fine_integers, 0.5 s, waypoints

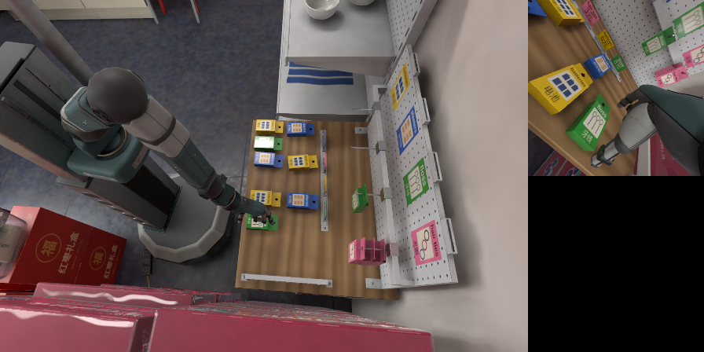R 534 -103 63, 7 -28 -96, 99 15 3, 67, tips 15 -9 124, 15 102 124, 6 44 74. Base. Camera 679 -317 981, -16 38 -91, 97 22 -7
53394,-10292,6348,18920,21796,-2475,6699,1471,-897,12360,1486,10244,12447,633,4361,7377,0,0,0

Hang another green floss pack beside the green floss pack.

53454,-10326,6126,18893,21980,-2686,6762,1477,-903,12358,1491,10259,12444,634,4362,7387,4,0,-2
